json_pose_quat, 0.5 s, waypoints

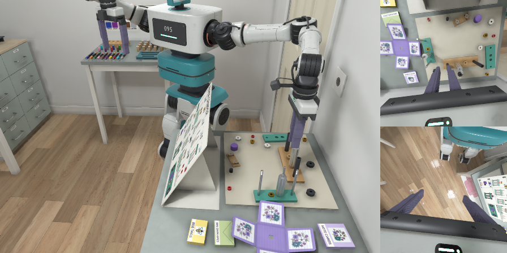R 354 -117 1167, 0 0 -100, 0 100 0, 128. L 280 674 987, 0 1 -100, -79 -61 0, 22. Base. Camera 1054 912 1539, -63 -56 -55, -65 76 -3
{"right": {"position": [0.354, -0.117, 1.167], "rotation": [0.000, 0.000, -1.000, -0.001], "gripper": 0.128}, "left": {"position": [0.280, 0.674, 0.987], "rotation": [0.003, -0.896, 0.443, 0.001], "gripper": 0.022}, "base": [0.000, 0.000, 0.000]}

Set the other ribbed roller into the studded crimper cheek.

{"right": {"position": [0.355, -0.117, 1.167]}, "left": {"position": [0.205, 0.660, 0.979], "rotation": [-0.002, -0.890, 0.456, -0.001]}}
